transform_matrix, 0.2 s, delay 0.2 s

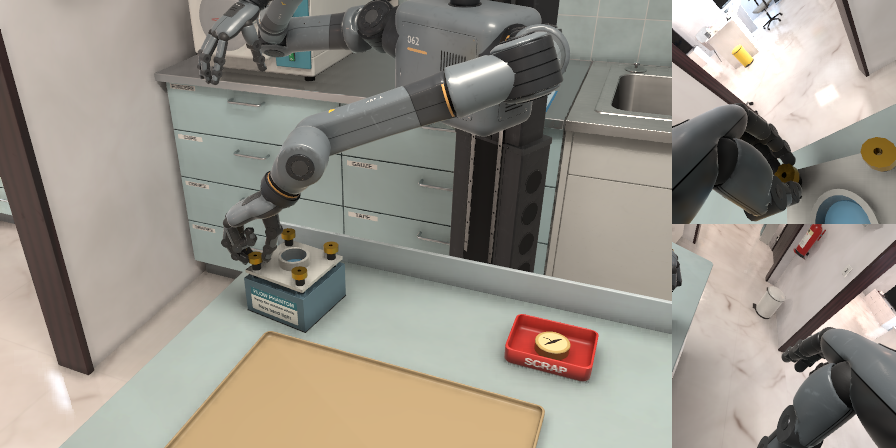R 477 -225 1188, 1 0 -100, 100 0 1, 96, tips 17 -13 122, 29 106 123, 6 107 125, -18 107 121. L 661 101 975, -1 0 -100, -62 78 1, 17, tips 17 -30 123, 25 -64 125, 6 -64 124, -14 -42 56. Base. Camera 1141 962 1570, -53 -70 -49, -78 62 -3
right matrix: 0.000 1.000 0.007 0.477 1.000 0.000 -0.001 -0.225 -0.001 0.007 -1.000 1.188; gripper: 0.096; thumb: 0.017 -0.013 0.122; index: 0.029 0.106 0.123; middle: 0.006 0.107 0.125; ring: -0.018 0.107 0.121
left matrix: -0.783 -0.621 -0.013 0.661 -0.621 0.783 0.003 0.101 0.008 0.011 -1.000 0.975; gripper: 0.017; thumb: 0.017 -0.030 0.123; index: 0.025 -0.064 0.125; middle: 0.006 -0.064 0.124; ring: -0.014 -0.042 0.056
base: 0.000 0.000 0.000

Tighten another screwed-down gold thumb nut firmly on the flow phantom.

right matrix: 0.000 1.000 0.007 0.477 1.000 0.000 -0.002 -0.225 -0.002 0.007 -1.000 1.188
left matrix: -0.997 -0.080 -0.012 0.664 -0.080 0.997 0.005 0.102 0.011 0.006 -1.000 0.977; gripper: 0.003; thumb: 0.018 -0.051 0.115; index: 0.024 -0.050 0.121; middle: 0.006 -0.052 0.119; ring: -0.013 -0.042 0.057
